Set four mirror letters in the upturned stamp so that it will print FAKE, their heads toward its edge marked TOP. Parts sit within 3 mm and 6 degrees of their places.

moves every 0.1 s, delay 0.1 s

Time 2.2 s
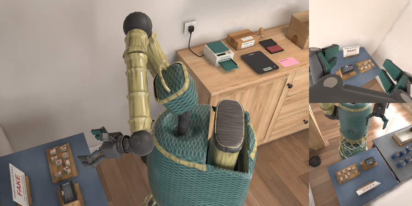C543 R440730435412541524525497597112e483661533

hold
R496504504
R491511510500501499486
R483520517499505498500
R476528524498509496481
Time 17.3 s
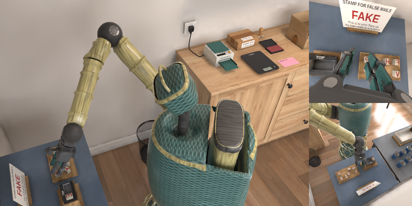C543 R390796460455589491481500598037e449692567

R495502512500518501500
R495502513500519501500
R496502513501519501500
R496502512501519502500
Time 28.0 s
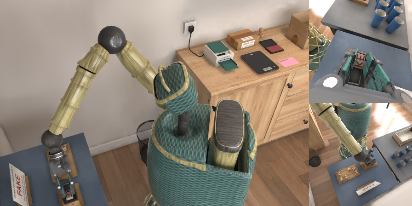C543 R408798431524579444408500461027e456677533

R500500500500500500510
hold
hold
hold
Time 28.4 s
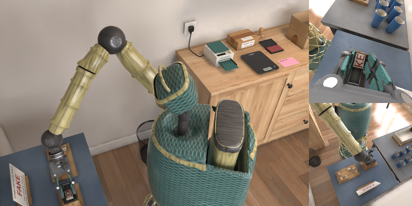C543 R408798431524579444408500461037e456677533

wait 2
R499491503500501500500
R498483507500502500500
R496486515500508500500
R493495523501514499500
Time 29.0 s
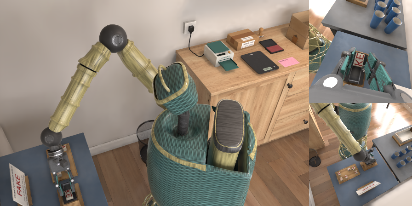C543 R407794432523579444407500462037e459675534

R492501526501517500500
R492505525500518500500
R492507524500519500500
R492508525501519500500
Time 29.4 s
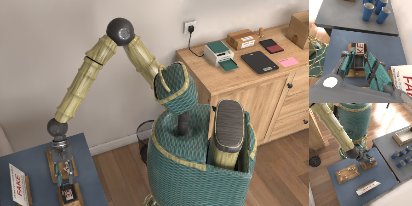C543 R404794443509579440401500486037e465671541

R492508524501518500500
R492507524501518500500
R492508525501519500500
R493508524501519500500
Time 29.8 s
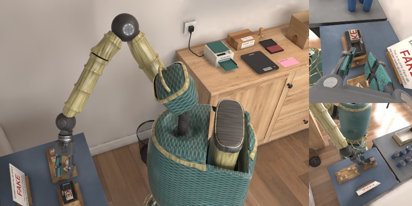C543 R400797454492580440401501514037e470669545

R492509524501518500500
R492510524501518500500
R493512523501518500500
R494514521500517500500
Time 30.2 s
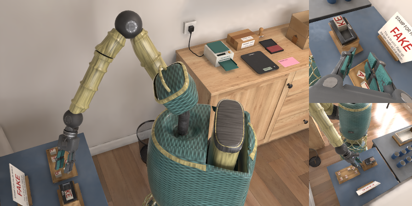C543 R396801465476580445409501541037e473668549

R495517516500513500500
R495517512501508500500
R498512506
R500505501
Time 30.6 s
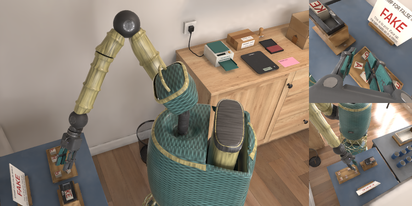C543 R394808473466580451419501558037e470671555

R501502499500500501500
R500501499
hold
hold
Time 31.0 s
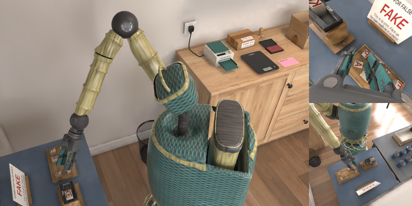C543 R394810473465580451419500559037e468673556

hold
hold
R500505500
R499511500
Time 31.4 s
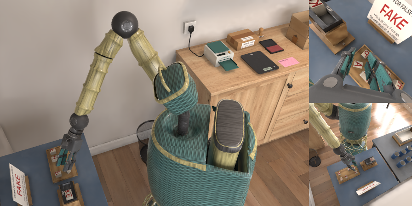C543 R394810473465580451419500559037e468673556

R499513500
R500511500
R501506500
R500502500
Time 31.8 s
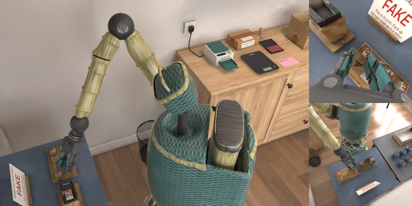C543 R394815473465580451419500559037e463677559

hold
hold
R500500500500500500463
hold
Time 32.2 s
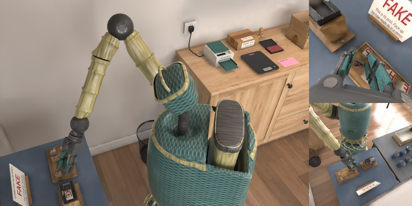C543 R394815473465580451419500559037e463677560

hold
hold
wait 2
R500490500
R500479499500499500500
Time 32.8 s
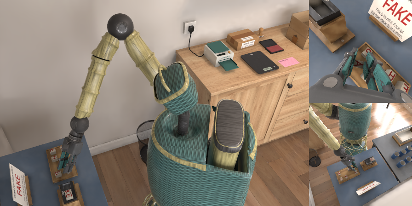C543 R394815473465580451419500559027e463677560

R502471495501493500500
R503470490501487500500
R504475485500483500500e515488486
R505480483499481500500e506496494
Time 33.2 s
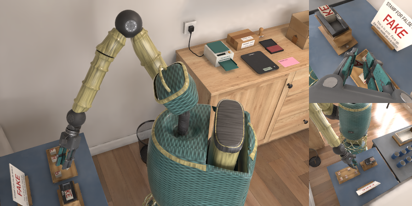C543 R394803470471580448412500548027e473669551

R506484481499481499500e500499494
R507485478500481499500e496500493
R507487476500481500500e494502493
R507489476499481500500
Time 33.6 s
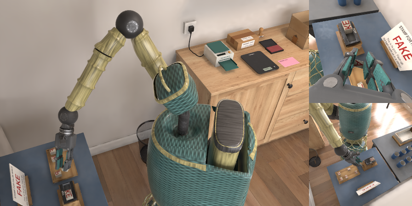C543 R398796461488581442402500520027e474667548

R507491477499481500500
R507490476500481500500
R508490476500481500500
R508491475499482500500
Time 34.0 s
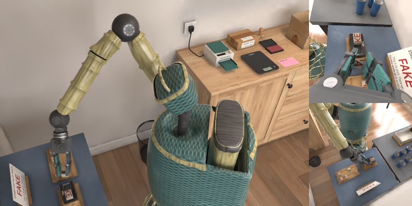C543 R401791450506581441400500491027e470669543

R508493476499482500500
R507494477500482500500
R507498478500487500500
R506503481499492499500
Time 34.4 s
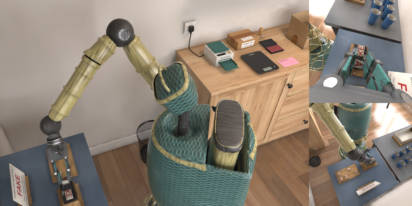C543 R404788440521581445406500465027e465671538

R504504488499496499500
R501503496
hold
hold
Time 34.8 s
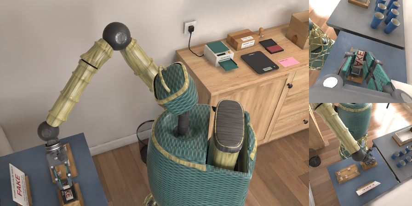C543 R406790436524580445408501460027e461674535

hold
R500502500
R500504500500501501500
R500506500
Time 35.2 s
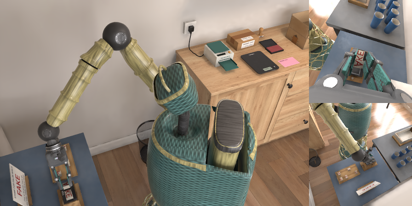C543 R406790436524580445408500460027e461674535

R500508500
R500510500
R500510500
R501508499
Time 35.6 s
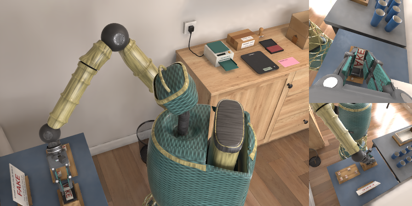C543 R406794436523580445408500461027e459675535

R501507499
R501506499
R501505499
hold
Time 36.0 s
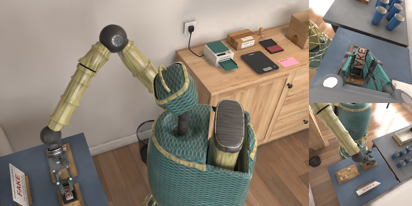C543 R406797435523580445408500461027e458676534

R500501500
hold
hold
R500501500500500500510
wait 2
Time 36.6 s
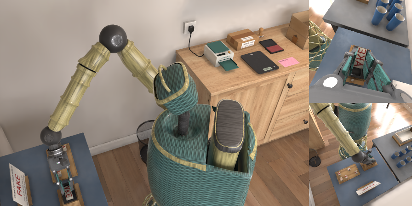C543 R406797435523580445408500461029e457676534

hold
hold
hold
R498490502
R495482508
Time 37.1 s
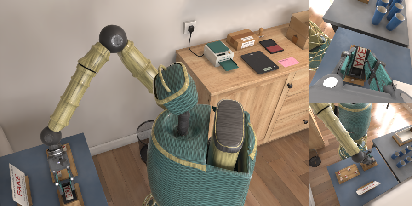C543 R406798435523580445408500461037e457676534

R488485524
R480493539
R475500547
R474504548
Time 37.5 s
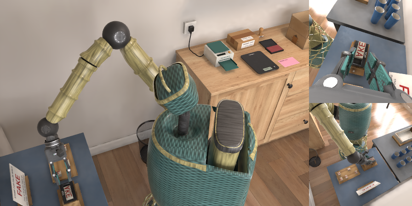C543 R401792445523580445408500461037e460675540

R475507547e492511529
R475508548
R474508549
R475508547
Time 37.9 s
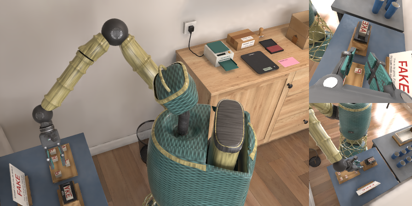C543 R389794467523580445408500461037e457680553

R475507547
R475509547
R476515545
R478521540
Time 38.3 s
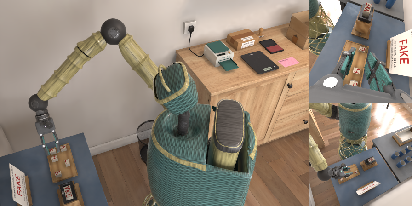C543 R378798488523580445408500461037e454685563

R485524527
R493524514
R498516504
R499507500
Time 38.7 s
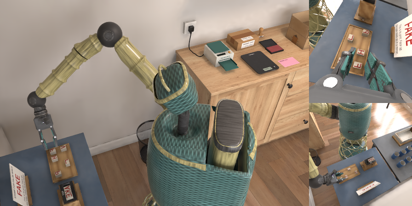C543 R371808501524580445408500461037e448693568

R500501499
hold
hold
hold
hold
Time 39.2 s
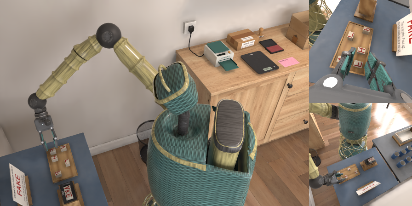C543 R371810501523580445408500461037e448694568

R501506498
R501511498
R500513498
R500512499e495508503
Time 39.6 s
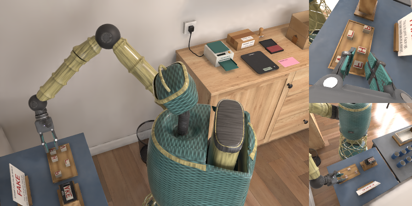C543 R371813500523580445408500461037e446695568

R500508500
hold
hold
hold
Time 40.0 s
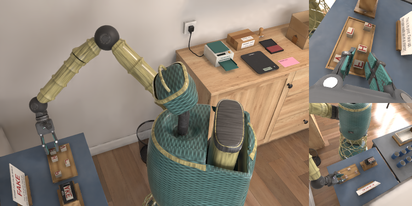C543 R371815500523580445408500461037e445697569

R500500500500500500463
hold
hold
hold
